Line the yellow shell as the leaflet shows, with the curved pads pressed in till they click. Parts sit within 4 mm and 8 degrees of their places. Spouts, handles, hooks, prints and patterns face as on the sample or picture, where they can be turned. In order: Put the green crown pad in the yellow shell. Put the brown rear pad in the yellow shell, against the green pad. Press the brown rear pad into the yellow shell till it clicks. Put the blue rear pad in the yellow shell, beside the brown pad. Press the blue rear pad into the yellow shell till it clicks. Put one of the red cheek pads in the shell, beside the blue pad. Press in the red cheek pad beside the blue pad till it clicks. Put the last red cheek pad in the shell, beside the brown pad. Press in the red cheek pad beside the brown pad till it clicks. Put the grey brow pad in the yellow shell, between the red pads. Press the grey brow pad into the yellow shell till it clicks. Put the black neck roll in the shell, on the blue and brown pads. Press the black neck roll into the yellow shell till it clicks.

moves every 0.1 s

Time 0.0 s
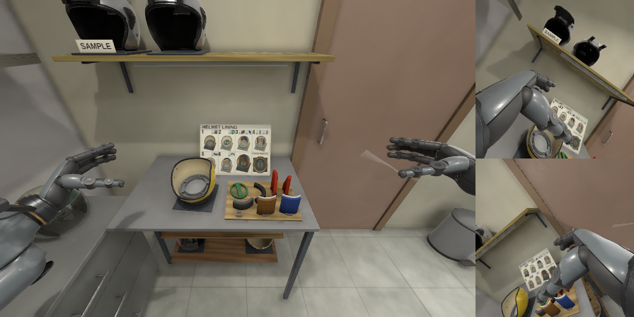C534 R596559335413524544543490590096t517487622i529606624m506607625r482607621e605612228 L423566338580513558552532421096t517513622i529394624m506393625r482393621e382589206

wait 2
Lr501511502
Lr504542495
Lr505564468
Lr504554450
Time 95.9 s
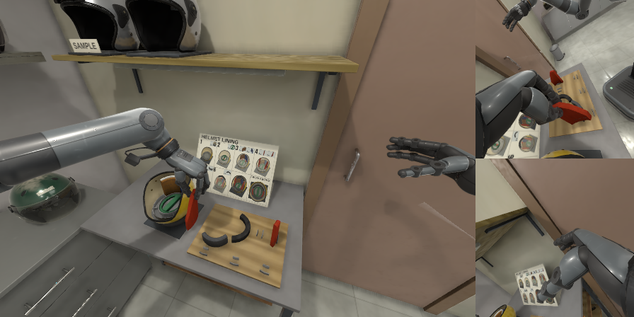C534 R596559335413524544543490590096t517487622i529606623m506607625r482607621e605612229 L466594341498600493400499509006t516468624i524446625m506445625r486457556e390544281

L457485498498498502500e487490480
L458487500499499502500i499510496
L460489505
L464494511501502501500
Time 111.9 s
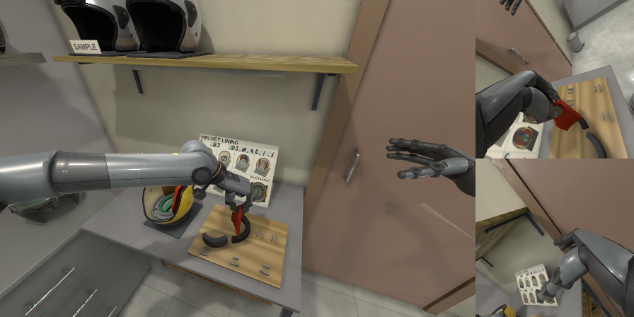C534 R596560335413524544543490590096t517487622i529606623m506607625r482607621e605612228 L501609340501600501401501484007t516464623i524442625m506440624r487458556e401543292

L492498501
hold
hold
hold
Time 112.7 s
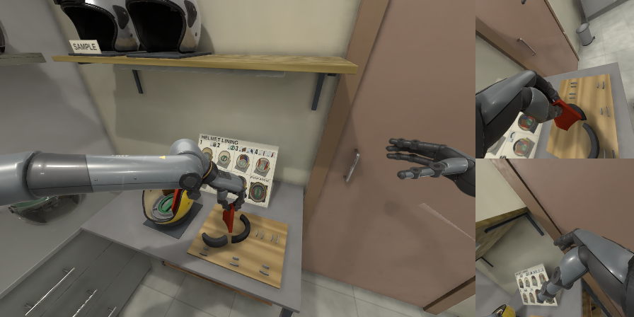C534 R596560335413524544543490590096t517487622i529606623m506607625r482607621e604612228 L494607340499600501405500469007t516464623i524442625m506440624r487458556e396540288

L466491503500478501500
L462489504499475501500
L460488504499473501500
L460488505499473502500e485491474
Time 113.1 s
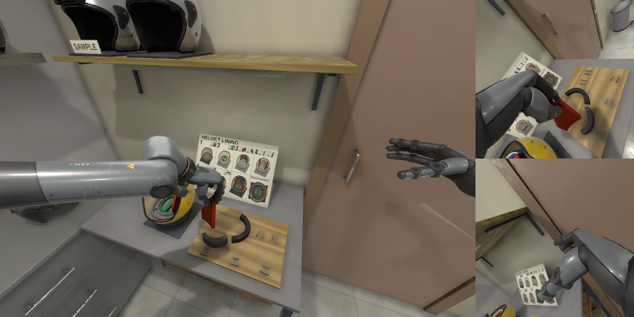C534 R596560335413524544543490590096t517487622i529606623m506607625r482607621e605612228 L480603342498600500419499441007t516464623i524442625m506440624r487458556e388537276

L460489505499473502500e487491475
L460489506499474501500
L459489506499474501500
L458489506499474501500
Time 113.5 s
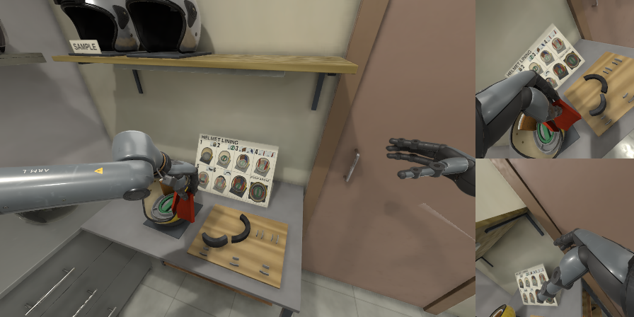C534 R596559335413524544543490590096t517487622i529606623m506607625r482607621e605612228 L460598345496600497454496412007t516464623i524442625m506440624r487458556e382534266

L460490506500474501500
L462492507500474501500
L465494509501474500500
L468497511502473500500
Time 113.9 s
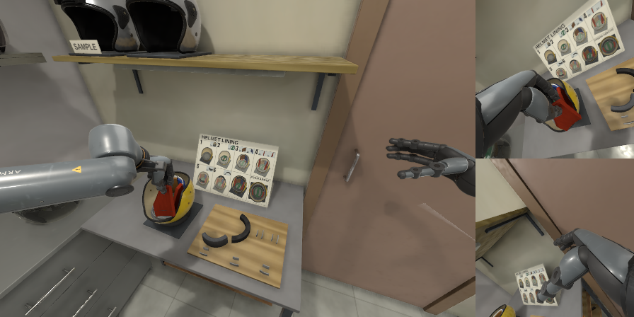C534 R596559335413524544543490590096t517487622i529606623m506607625r482607621e605612228 L444594348497600497492497400007t516464623i524442625m506440624r487458556e380534259

L472500513503472500500
L476503515504471499500e503501509
L480506517505471499500e505501514
L483508520506471500500
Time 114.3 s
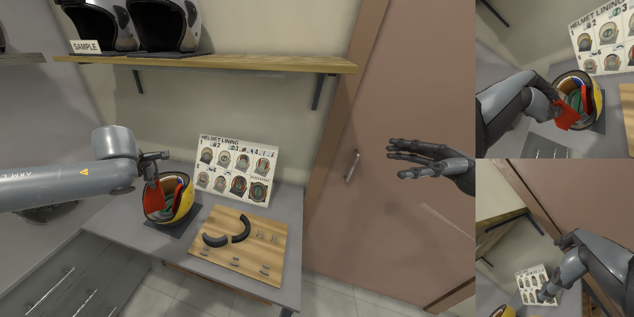C534 R596559335413524544543490590096t517487622i529606623m506607625r482607621e605612228 L434595354499600501529501404007t516464623i524442625m506440624r487458556e381535262

L485510521506471500500
L487511521506471500500
L488511521506472501500
L489511521506472502500
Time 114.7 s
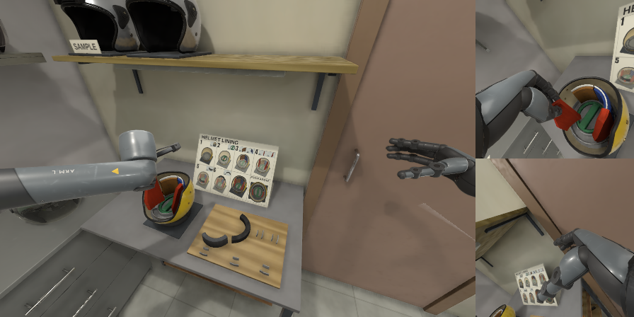C534 R596559335413524544543490590096t517487622i529606623m506607625r482607621e605612228 L427600364496599510571510430007t516464623i524442625m506440624r487458556e386538274

L491510519506475502500e519508529
L493508516505479502500e518505524
L495505512504485502500
L498504507502491501500
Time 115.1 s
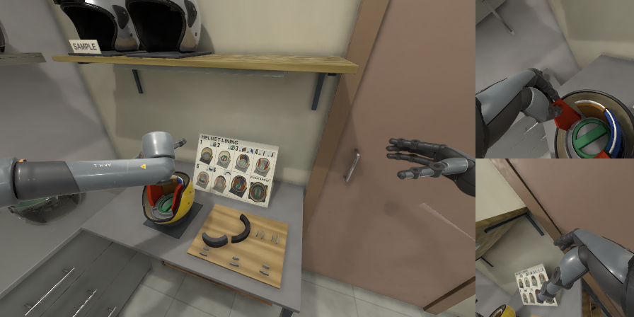C534 R596560335413524544543490590096t517487622i529606623m506607625r482607621e605612228 L423603372489598515588516456007t516464623i524442625m506440624r487458556e393541284

L499504503501496500500
L499504501
L500504500
L501504500500500500500
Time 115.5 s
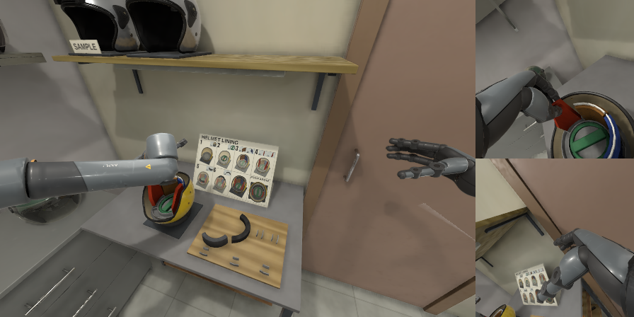C534 R596559335413524544543490590096t517487622i529606623m506607625r482607621e605612228 L423605373489598515590517460007t516464623i524442625m506440624r487458556e394542286

L500503500
L500502499
hold
hold
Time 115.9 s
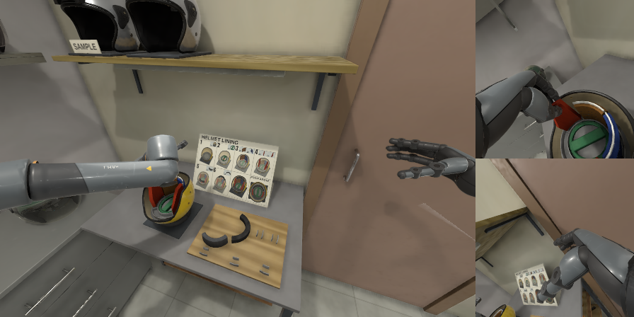C534 R596559335413524544543490590096t517487622i529606623m506607625r482607621e605612228 L423606373489598515590517460007t516464623i524442625m506440624r487458556e394543286

hold
L499500501
L497500502500501499500
L497500503500502499500
